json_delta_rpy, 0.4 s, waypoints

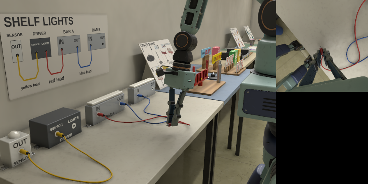R 357 -69 841, 6 16 -98, 92 -38 0, 11. Base. Camera -6 778 1200, 50 -83 -27, -86 -52 0

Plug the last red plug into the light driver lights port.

{"arm": {"position": {"x": 84.7, "y": 66.2, "z": 23.2}, "rotation": {"roll": -0.1, "pitch": 0.1, "yaw": -25.0}, "grip": 0.00}}
